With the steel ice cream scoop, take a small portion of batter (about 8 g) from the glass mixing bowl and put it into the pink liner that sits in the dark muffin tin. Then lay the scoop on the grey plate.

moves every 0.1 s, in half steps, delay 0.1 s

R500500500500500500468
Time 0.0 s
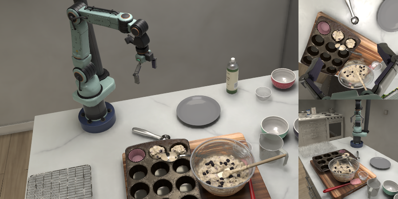C541 R471720532500600500560500580092e414670569

R498516502500500498500
R496540506498498496500
R493574512496496494500
R491602519494496492500
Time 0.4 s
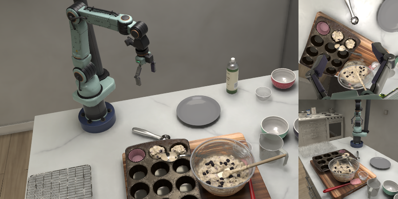C541 R471725533502600499559500580062e413670569

R489622521493494490500
R487632523491494488500
R487638523491494488500
R487640525491494486500
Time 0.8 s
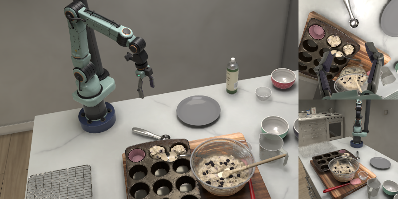C541 R469746536507600495557500582060e411670571

R487642525491494486500
R485644525491494486500
R485642525491494488500
R487636525493494488500
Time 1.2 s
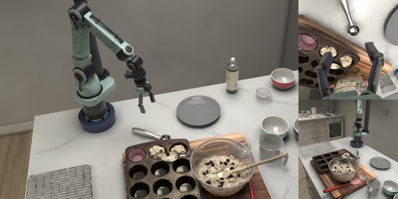C541 R467769540514599491554500584060e418671567

R489622523493494488500
R491604519493496490500
R493574512496496492500
R494542506
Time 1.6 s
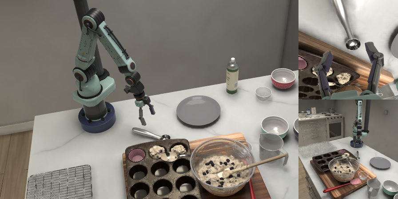C541 R465787543520597488552500586060e430676561

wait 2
R500500500
hold
R500504500
R496520502
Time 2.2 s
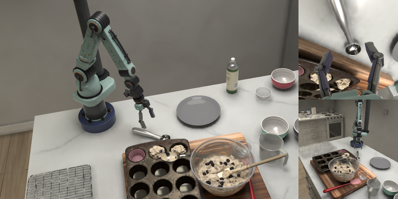C541 R465789543521597488551500586060e432677560

R490540505
R482562507500498500500
R478574507
R478576507
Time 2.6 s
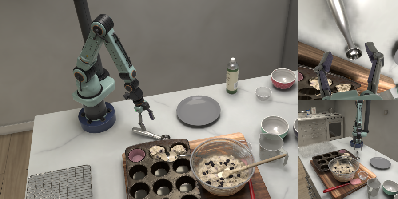C541 R463796544521597488551500586060e440682555

R480572509
R484558509
R486544507
hold
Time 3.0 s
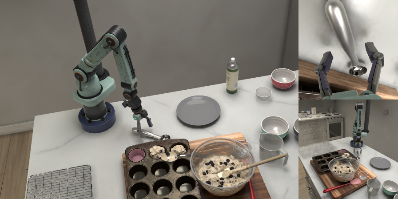C541 R460807545521597488550500586060e449691550

R496512502
hold
hold
R500500500
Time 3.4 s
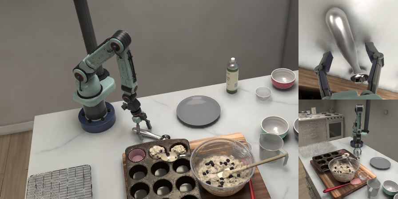C541 R459809546521597488551500586060e450693550

R500500500500500500460
R500500500500500500460
R500500500500500500460
R500500500500500500460
R500500500500500500464
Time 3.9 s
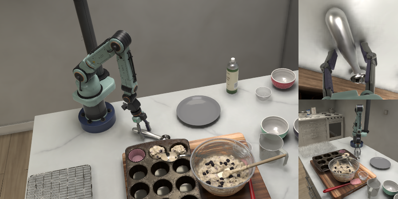C541 R459809546521597488551500586027e450693550

hold
hold
hold
R508480496498494500500e489480519
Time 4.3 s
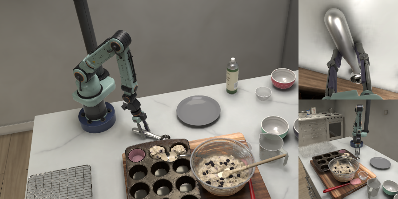C541 R459809546521597488551500586026e450693550

R516458491496490500500e472460532
R523430487492482498500e447438545
R525414485490476499500
R531406474486468499500
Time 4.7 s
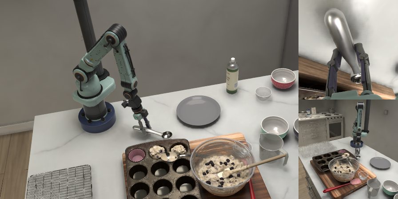C541 R462801544522597487543502590025e443685555

R536404464480458499500
R545410447470446502500
R550414435464436502500
R554422425458428504500
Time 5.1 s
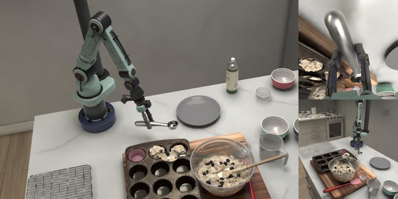C541 R469786537527594480518515597025e432676561

R556424421456424505500
R555428419454424505500
R555428419454424503500
R557428417454422503500
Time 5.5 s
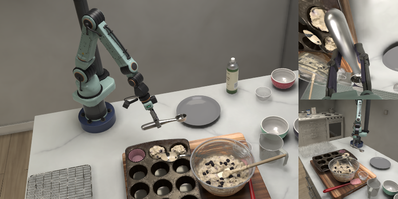C541 R478774524535589471477538589025e427675562

R557426417454420505500
R557426415452420505500
R557430417452424507500
R557438413448428509500
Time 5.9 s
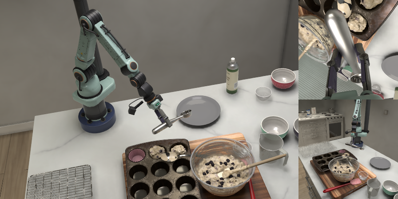C541 R488763511547582467442557559025e426675559

R561444410447432511500
R565452404441434515500
R568458400437436518500
R568462398433438518500
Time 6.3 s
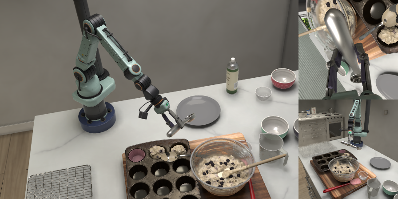C541 R498754496554575462424563514025e431678554

R568464398433440518500
R568464400433442516500
R568464400433442516500
R570464398433442516500
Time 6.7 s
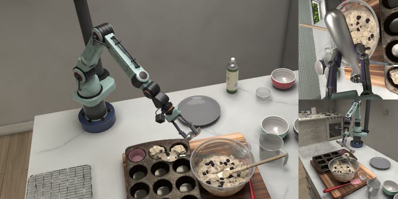C541 R509749480562565455421552466025e439685547

R572466398431442518500
R575474404435446518500
R575486416439450516500
R578506431447458513500e551604445
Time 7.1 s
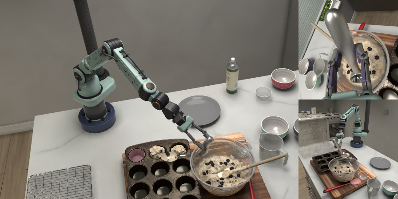C541 R521744464570555454434525429025e446697537

R579522447455466511500e553614455
R576534466463476510500e548612465
R567536480472482508500e536600470
R548528491482490503500
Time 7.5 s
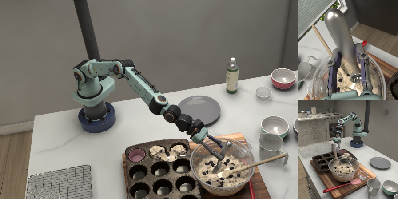C541 R533748457574548454446503416025e453714530

R526516499492494500500
hold
hold
hold
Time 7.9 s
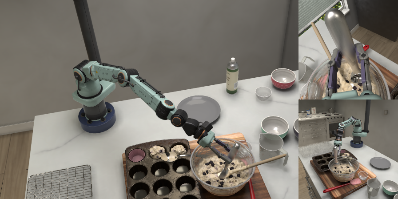C541 R536750456575547454448500415025e455719529

hold
R500520500
R500542500
R500566500e516528507
R498578500500500502500e520538507
R500584500
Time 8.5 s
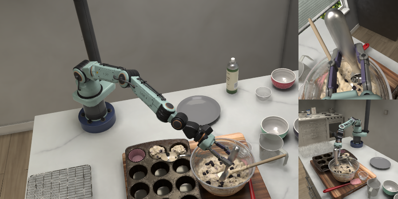C541 R536757456575547454448500415025e457723530

R500582500502500504500
R496572500
R494558500504500506500e508532500
R488542503504500506500
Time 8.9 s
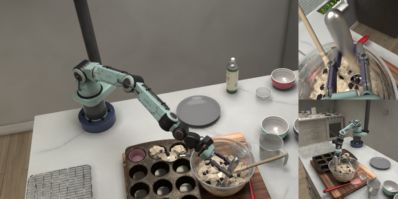C541 R536769456575548454448500415025e458729530

R484530505507500510500
R480516507507500510500
R476510507507502512500
R475504511507504512500
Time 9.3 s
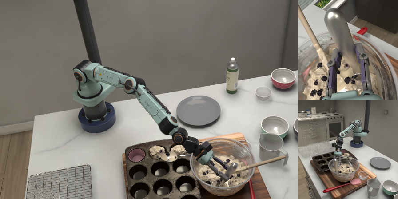C541 R534774457572553456448500415026e459729531

R475502511507506512500
R475504513507506512500
R477504515507508512500
R479500513505508510500
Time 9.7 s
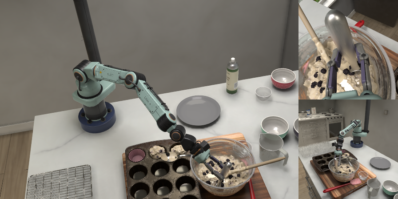C541 R530774459568558456445501416026e460724534

R483494511505506510500
R490486505502504506500
R498476500
R506464496498502500500
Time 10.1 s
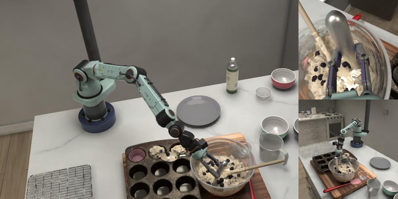C541 R527773461564563455442500418026e461722536

R510456495
R508448496498500496500
R502440498496500494500
R494426502494500492500
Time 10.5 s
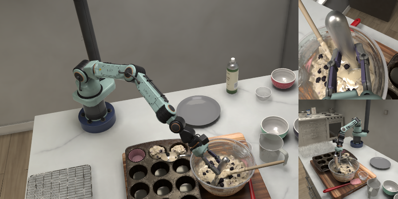C541 R528767460564562454442500419026e460719536

R488416509493500490500
R483412513493502490500
R475414515491504490500
R461424524489512489500
